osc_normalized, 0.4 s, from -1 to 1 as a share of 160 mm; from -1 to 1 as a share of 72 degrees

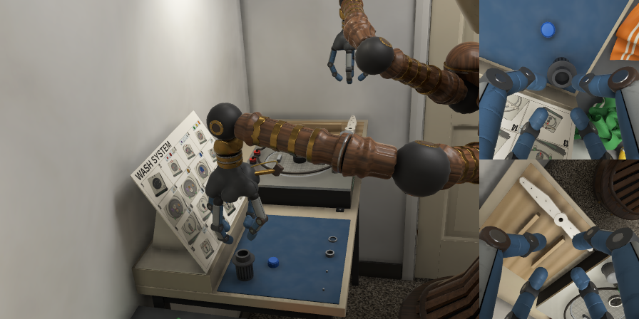R 462 -400 1108, 0 0 -100, 9 100 0, 55, tips 0 -37 179, 37 0 179, 0 38 179, -37 0 179. L 750 482 1003, 0 0 -100, -89 45 0, 54, tips 0 37 179, 37 0 179, 0 -37 179, -37 0 179. Camera 507 1494 1679, 19 -88 -43, -98 -17 -10

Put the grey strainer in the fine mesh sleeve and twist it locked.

[0.000, 0.000, 0.000, 0.000, 0.000, 0.000, 0.44, 0.000, 0.000, 0.000, 0.000, 0.000, 0.000, 0.000, 0.000, 0.000, 0.000, 0.000, 0.000, 0.001, 0.023, -0.130, -0.001, -0.001, 0.041, 0.44, 0.000, 0.000, 0.000, 0.000, 0.000, 0.000, 0.000, 0.000, 0.000, 0.000, 0.000, 0.000]
